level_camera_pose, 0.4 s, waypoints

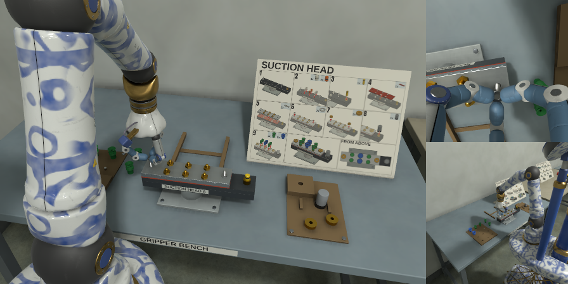R -150 536 653, 0 100 0, -65 0 76, 10, tips 0 -12 132, 12 7 132, -11 6 133. Base. Camera 1494, 1 59 81, 100 -1 0
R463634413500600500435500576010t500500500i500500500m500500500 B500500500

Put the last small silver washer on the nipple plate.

R462635413500600500435500576000t500504497i494497496m506497496
